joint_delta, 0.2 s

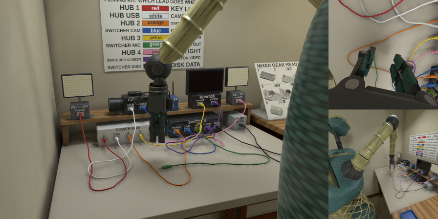R joints 137 12 26 111 -43 -39 7, 683 -87 110, 1 0 -100, 66 -75 0, 50. Torso joints 596. Base. Camera 21 451 431, 73 -63 -26, -65 -76 -1

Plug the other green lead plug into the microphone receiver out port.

R480522513535421511399500 T501 B500500500
